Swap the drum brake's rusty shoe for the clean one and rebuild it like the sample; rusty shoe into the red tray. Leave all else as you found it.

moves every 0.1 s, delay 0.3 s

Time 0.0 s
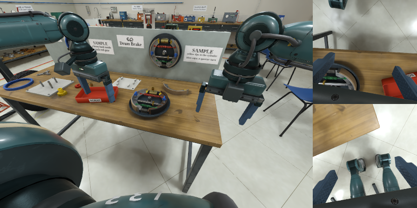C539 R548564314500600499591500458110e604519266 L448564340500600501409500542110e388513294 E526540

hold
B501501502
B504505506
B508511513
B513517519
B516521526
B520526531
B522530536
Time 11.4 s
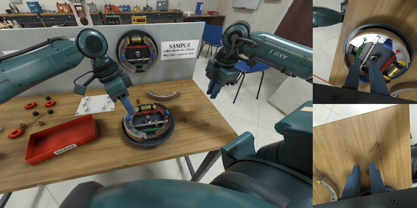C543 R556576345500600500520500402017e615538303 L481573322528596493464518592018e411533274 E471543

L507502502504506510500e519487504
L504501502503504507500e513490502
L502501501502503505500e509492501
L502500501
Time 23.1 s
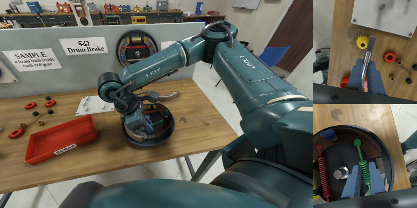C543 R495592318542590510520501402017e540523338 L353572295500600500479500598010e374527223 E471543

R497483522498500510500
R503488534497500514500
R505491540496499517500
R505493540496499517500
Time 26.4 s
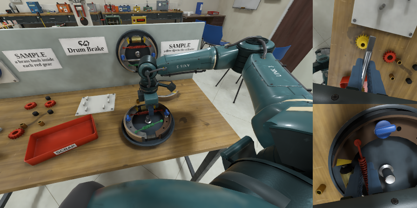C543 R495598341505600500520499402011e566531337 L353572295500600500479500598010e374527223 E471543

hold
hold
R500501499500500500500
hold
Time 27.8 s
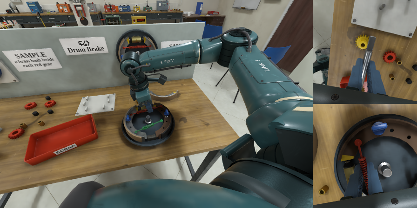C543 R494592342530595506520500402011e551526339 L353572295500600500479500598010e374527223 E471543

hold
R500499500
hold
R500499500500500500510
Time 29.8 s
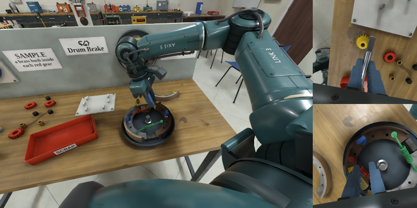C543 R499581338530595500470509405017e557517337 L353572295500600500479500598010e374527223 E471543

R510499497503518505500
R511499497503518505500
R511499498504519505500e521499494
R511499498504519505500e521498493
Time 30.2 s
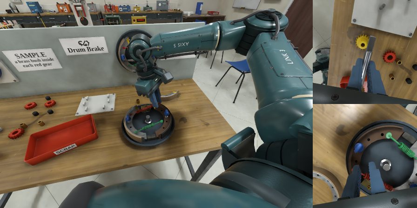C543 R503581337523597498447511416017e564518336 L353572295500600500479500598010e374527223 E471543

R511499498503519506500
R510499498503518506500
R509500498503518505500
R508501499503518505500
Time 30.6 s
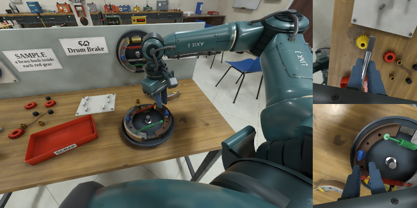C543 R508581336513599499424509436017e575518332 L353572295500600500479500598010e374527223 E471543

R506504499502519505500
R504507499501519505500
R501509499500517504500
R499509500500515504500
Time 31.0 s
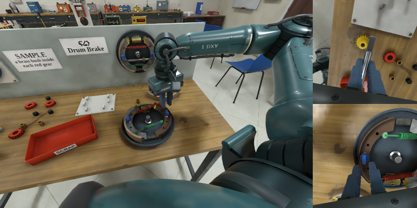C543 R511581336505600500409505459017e583520330 L353572295500600500479500598010e374527223 E471543

R500506500500509503500
R500502500500503501500
hold
hold
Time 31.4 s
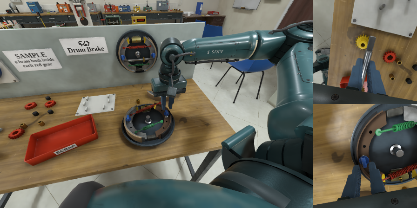C543 R511585336500600500402500479017e585522329 L353572295500600500479500598010e374527223 E471543

R500503500
R501507500
R501511500
R501513500
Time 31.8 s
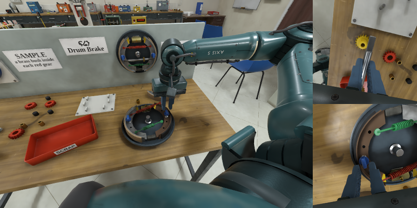C543 R511585336500600500402500479017e586523329 L353572295500600500479500598010e374527223 E471543

R500512500
R500509501
R500505500e499498500
hold
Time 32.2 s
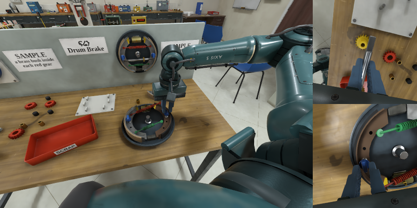C543 R512589336500600500402500479017e586524329 L353572295500600500479500598010e374527223 E471543

hold
hold
R500500500500500500483
hold
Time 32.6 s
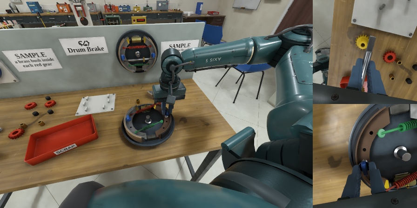C543 R512591336500600500402500479017e586524329 L353572295500600500479500598010e374527223 E471543

hold
hold
R500500500500499500500
R500499500500492500500
R500499500500481500500
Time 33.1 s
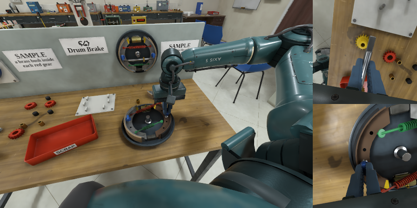C543 R512591336500600500402500479007e586524329 L353572295500600500479500598010e374527223 E471543

R500499500500467500500
R500498500500456500500
R500498500500451500500e499500500
R500497500501450499500
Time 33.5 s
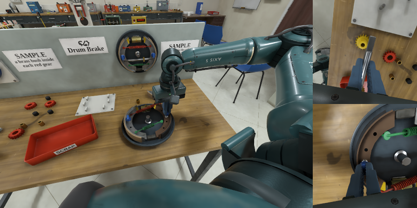C543 R512591336500600500410500456007e586525329 L353572295500600500479500598010e374527223 E471543

R500497500501450499500
R500497501501450500500
R500496501501451500500e499499500
R500496501501452499500e500497500
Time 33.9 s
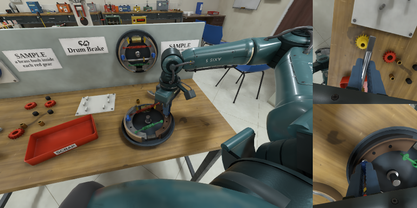C543 R512591335500600500461500408007e586525329 L353572295500600500479500598010e374527223 E471543

R500496501501461500500e499499500
R500496501501473500500e501498499
R501498501501486500500e501498499
hold
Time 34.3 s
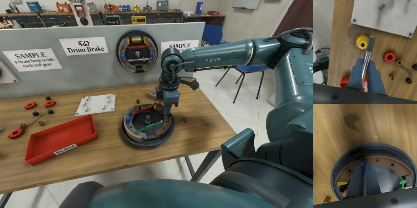C543 R512591335500600499520499402007e586526329 L353572295500600500479500598010e374527223 E471543

hold
R500500501
R500499501501499499500
R500495501501494499500
R500491501501489500500
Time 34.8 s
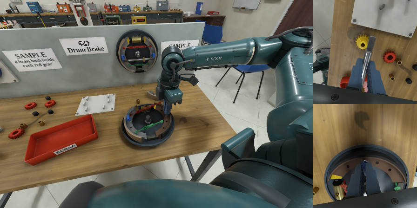C543 R512590336500600499537500407007e586525329 L353572295500600500479500598010e374527223 E471543

R499489500500485500500
R496490500500482500500
R491494498500481500500
R487498497500481500500
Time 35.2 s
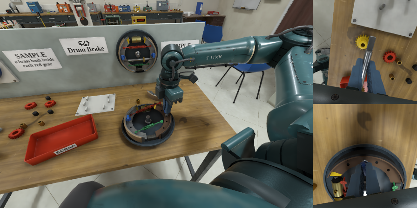C543 R512587336500600500547500412007e586524329 L353572295500600500479500598010e374527223 E471543

R486500497500481500500
R486501497500481500500
R488504497500481500500
R490506498500481500500
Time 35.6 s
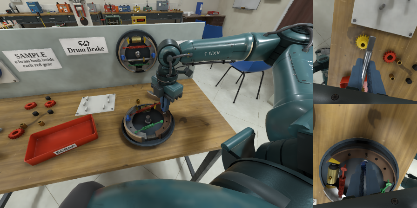C543 R509585335500600500567500426007e583524330 L353572295500600500479500598010e374527223 E471543

R493508499500481500500e493500503
R496510499500481500500
R498513499500481500500
R500515500500481500500
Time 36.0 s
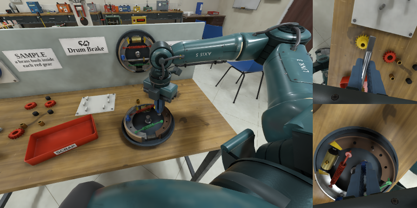C543 R503587334500600500586500450007e577524333 L353572295500600500479500598010e374527223 E471543

R500515500501483500500
R500513500501486500500
R500509500500491500500
R500506500
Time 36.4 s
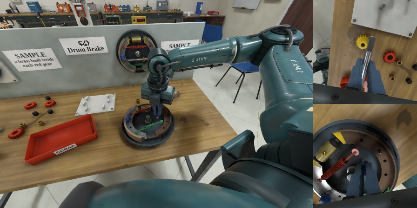C543 R502591334500600500596499472007e576525334 L353572295500600500479500598010e374527223 E471543

hold
hold
hold
R500501500500500500511
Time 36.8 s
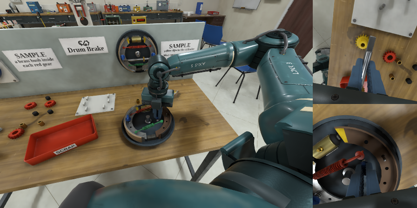C543 R502595334500600500599500486007e576527334 L353572295500600500479500598010e374527224 E471543

hold
R500501500
hold
R500497500
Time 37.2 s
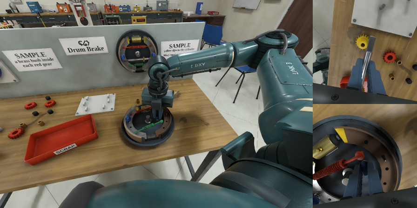C543 R502596334500600500599500486018e576527334 L353572295500600500479500598010e374527223 E471543

R500491500
R503487502500497500500
R507485505500492500500
R511488508500487500500
R513492510500483500500
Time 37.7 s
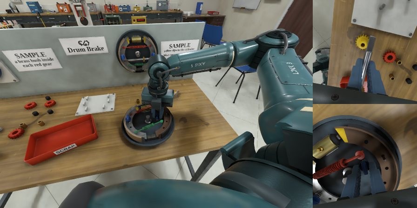C543 R502594334500600500599500486018e577527334 L353572295500600500479500598010e374527223 E471543

R514496510500482500500e512499494
R515497510500482500500
R515498510500482500500
R513499510500482499500
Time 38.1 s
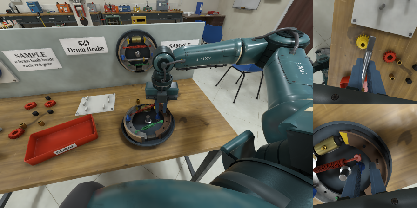C543 R506589337500600500600500503018e581526332 L353572295500600500479500598010e374527223 E471543

R510502508501483499500
R506506504501485500500
R502507501500489500500
hold
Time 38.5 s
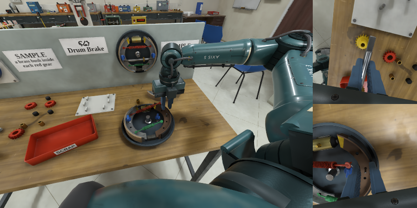C543 R513589341500600500595500532018e587528329 L353572295500600500479500598010e374527223 E471543

R500502500
hold
hold
hold
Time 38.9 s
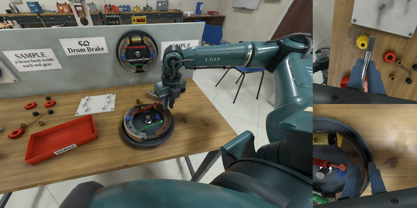C543 R514591342500600500590500544018e587529329 L353572295500600500479500598010e374527223 E471543

R500504500
R501509499500501500500
R502512499
R501511499
R501507499
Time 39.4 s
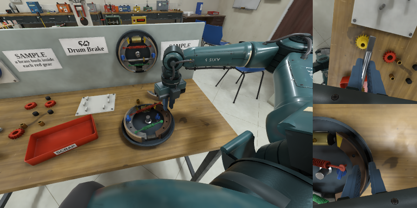C543 R514592342500600500590500544018e587529329 L353572295500600500479500598010e374527223 E471543

R500503499500501500500
hold
hold
R500500500500500500482
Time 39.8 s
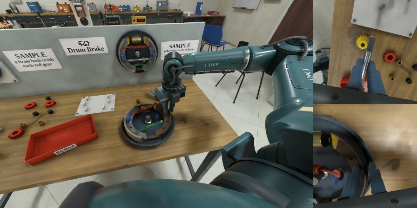C543 R514596341500600500590500543018e587530329 L353572295500600500479500598010e374527223 E471543

hold
hold
hold
R500499501
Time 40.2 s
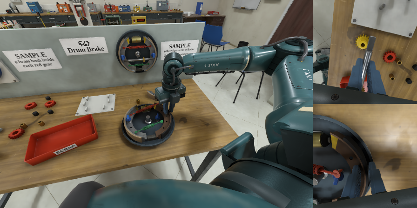C543 R514596341500600500591500542009e587530329 L353572295500600500479500598010e374527223 E471543

R500494501
R500489500
R500485500
R500485500
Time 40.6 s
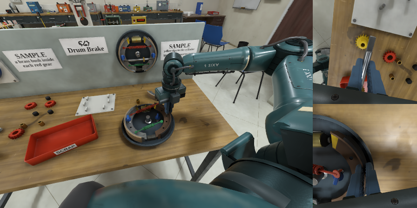C543 R514595341500600500591500542006e587530329 L353572295500600500479500598010e374527223 E471543

R501488500
R504492500
R512496502
R520496504e517501489
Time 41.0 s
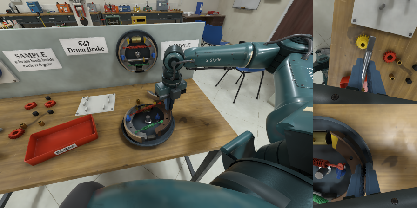C543 R514590341501600500591499542006e588529329 L353572295500600500479500598010e374527223 E471543

R521486504e519497487
R516473503
R506464500500501500500
R494464497500504500500
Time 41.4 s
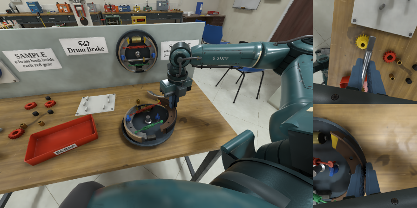C543 R521587343500600500591500542006e594529325 L353572295500600500479500598010e374527223 E471543

R473476491500509500500
R455490486499513500500
R446499483499515500500e454480521
R445500482500516501500
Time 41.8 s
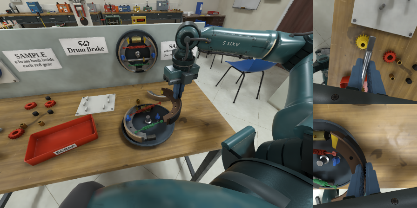C543 R518574342500600500593500536006e591524326 L353572295500600500479500598010e374527223 E471543

R445499482500517501500
R446500482499516501500
R445500483499516501500
R445500483500516501500
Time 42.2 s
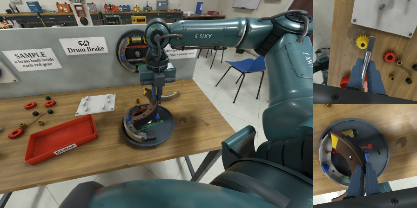C543 R496573334501600500599499514006e571517334 L353572295500600500479500598010e374527223 E471543

R445500482500516501500e445491500
R446500482500516501500e445491495
R446500483500516501500e445494492
R445500483500516501500e445497488
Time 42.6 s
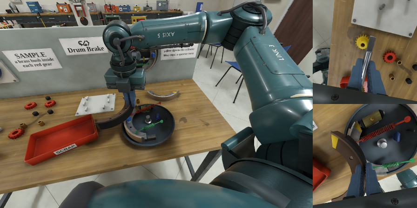C543 R473574327501600500600499490006e547514336 L353572295500600500479500598010e374527223 E471543

R445500483499516501500
R445500483499516501500
R446499483500516501500
R447501483500516500500
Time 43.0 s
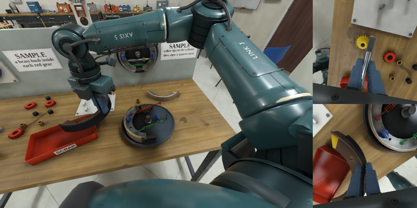C543 R453574320501600500595499470006e530512332 L353572295500600500479500598010e374527223 E471543

R450509485500517500500
R458518488500517501500
R474529493500516501500
R488535498500514501500
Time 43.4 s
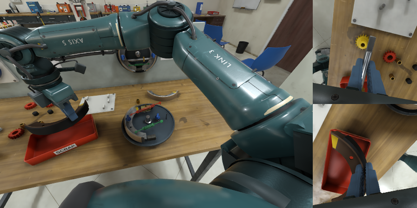C543 R428576312501600499584498446006e502515320 L353572295500600500479500598010e374527223 E471543

R497531502501510501500
R500520501501506501500
R501509500
R501503501500501500500
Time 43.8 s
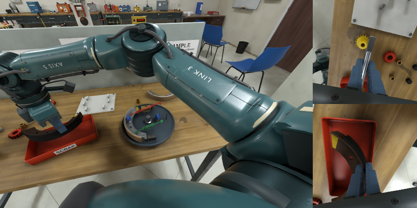C543 R421588310501600500572499430006e495523316 L353572295500600500479500598010e374527223 E471543

R500500501
hold
R500500500
R498504500500500501500
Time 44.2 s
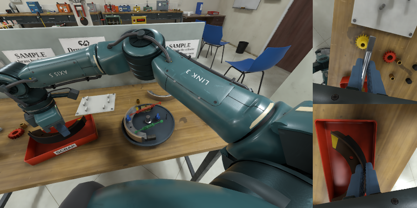C543 R421591310501600500570499428006e495524316 L353572295500600500479500598010e374527223 E471543

R497510501
R497517501
R499521500
R500519500
R500514500
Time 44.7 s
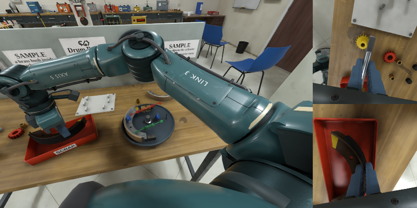C543 R421593310500600500570500428006e494525316 L353572295500600500479500598010e374527223 E471543

R500509500
R499505500
R499502500
R500501500
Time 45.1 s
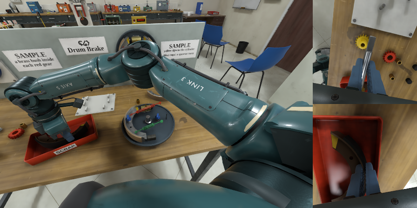C543 R420601310500600500570500429006e494530316 L353572295500600500479500598010e374527223 E471543

hold
hold
R500499500500500500500
hold
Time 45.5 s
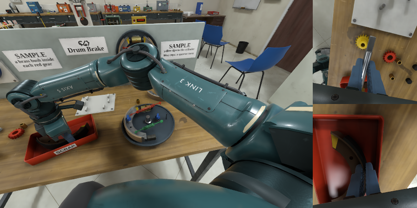C543 R420602310500600501570500429006e493530316 L353572295500600500479500598010e374527223 E471543

hold
hold
R500500500500500500516
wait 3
R500498500
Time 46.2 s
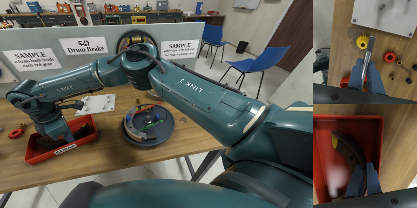C543 R420602310501600501570500429018e493530315 L353572295500600500479500598010e374527223 E471543

R500493500499500501500
R501484501499501501500
R504471502
R508461504500502500500
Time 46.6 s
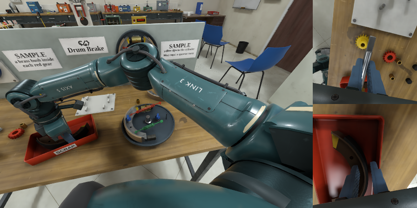C543 R420602310501600501570500429022e493530315 L353572295500600500479500598010e374527223 E471543

R514455508500504500500
R522457515500506499500
R532468521500506499500
R539481525500506500500
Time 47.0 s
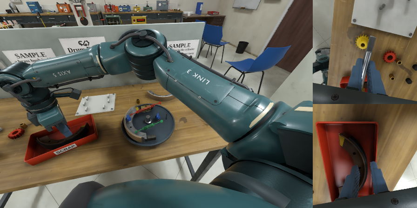C543 R423587312500600500567500426022e498521318 L353572295500600500479500598010e374527223 E471543

R544492529500506500500
R545498530499506500500
R545500529500505499500e544494517
R545500530500505499500e544493513
